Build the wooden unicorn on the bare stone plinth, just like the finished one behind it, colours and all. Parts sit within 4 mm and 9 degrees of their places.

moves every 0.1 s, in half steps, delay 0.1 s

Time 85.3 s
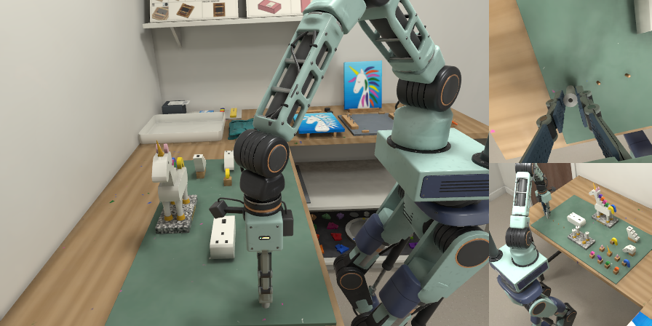C524 R502616374500600500501500600021e549486417

R501466508
R502462516
R504462533
R503462548
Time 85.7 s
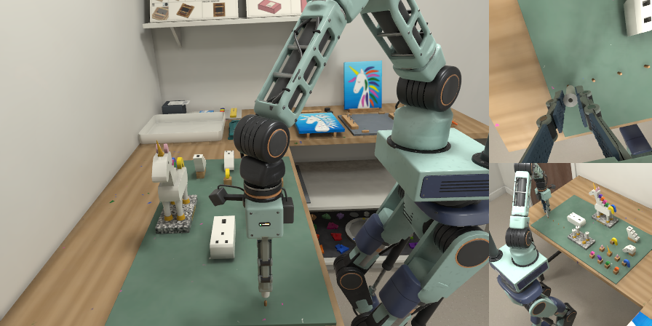C524 R502607377500600500501500600021e553481422

R504466563
R505468577
R507470587
R508472595
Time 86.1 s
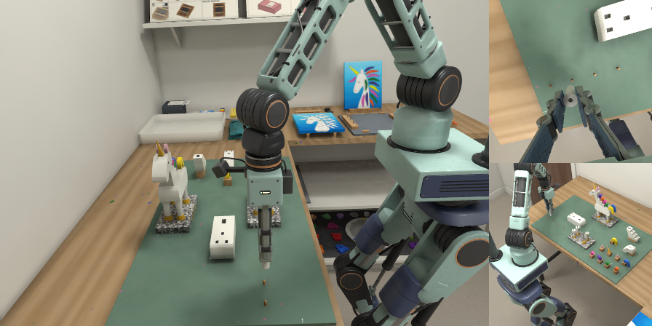C524 R504600393499600499501501600021e557472432

R507474598
R507476598
R508478597
R508478602
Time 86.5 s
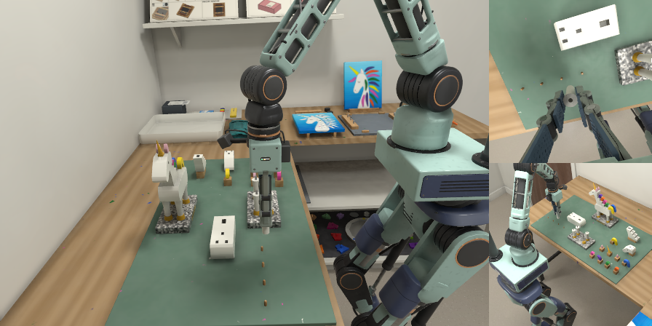C524 R505595415499600499501501600021e564465443

R507480600
R507480600
R507478600
R507478600
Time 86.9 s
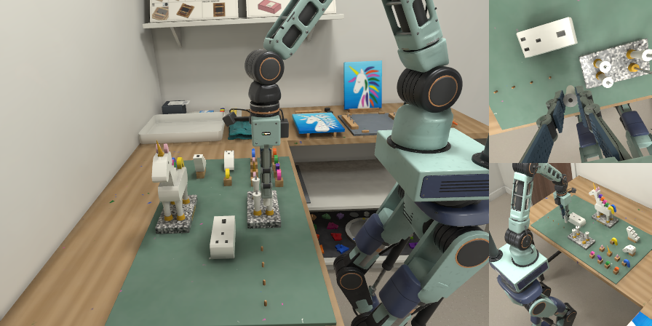C524 R507590437499600499501501600021e570461452

R507482600
R507484600
R507490593
R507496583
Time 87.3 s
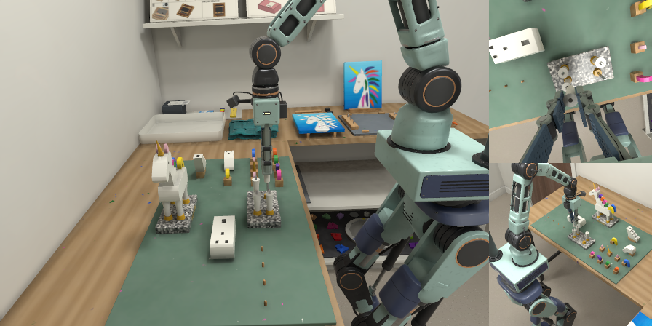C524 R509587458499600499501501600021e575459458

R505504566
R503512548
R502520527
R500522511
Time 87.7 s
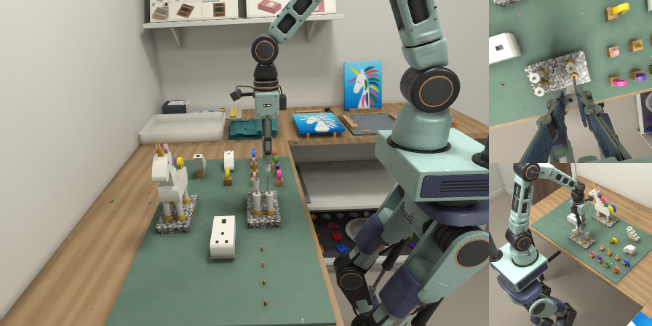C524 R510589469500600500501500600021e574460462

R501514502
hold
R500500500
hold
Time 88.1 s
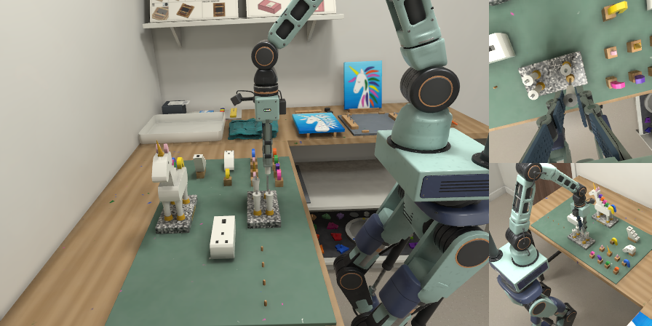C524 R510591469500600500501500600021e572460462

hold
R500504500
R500506500
R500508500
